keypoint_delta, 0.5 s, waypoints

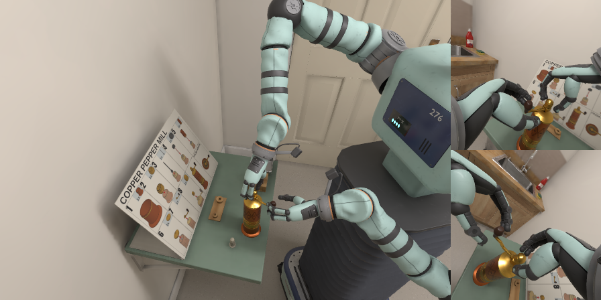R 60 629 462, 0 100 1, -63 0 -77, 27, tips 12 19 104, 20 58 105, 6 59 105. L 119 625 421, -58 47 67, 75 0 66, 32, tips 13 -17 105, 20 -62 105, 5 -62 105. Base. Camera 1686, -2 70 71, 100 3 0

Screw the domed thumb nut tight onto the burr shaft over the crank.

R500500499453500510547500486t500500500i500500500m500500500 L500499499497501496503502502t500500500i500500500m500500500 B499500500
